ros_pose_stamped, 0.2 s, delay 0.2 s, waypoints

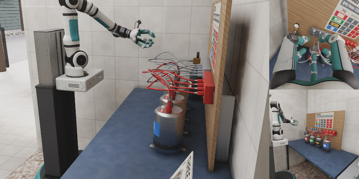R 499 250 440, 98 -9 -20, -18 -82 -54, 54, tips 0 -35 147, 33 -11 147, 20 28 147, -21 28 147, -33 -11 146. Base. Camera 792 -1510 635, -22 93 -29, 97 23 0
pose: {position: {x: 0.4991, y: 0.2501, z: 0.4401}, orientation: {x: -0.731, y: 0.255, z: -0.614, w: 0.156}}
gripper: {position: 0.0539}
thumb: {thumb_x: 0.0000, thumb_y: -0.0351, thumb_z: 0.1466}
index: {index_x: 0.0333, index_y: -0.0111, index_z: 0.1466}
middle: {middle_x: 0.0204, middle_y: 0.0282, middle_z: 0.1467}
ring: {ring_x: -0.0206, ring_y: 0.0281, ring_z: 0.1468}
little: {little_x: -0.0331, little_y: -0.0109, little_z: 0.1464}
base: {forward: 0.0000, left: 0.0000, turn_left: 0.000}

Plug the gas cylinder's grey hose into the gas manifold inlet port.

finished: true
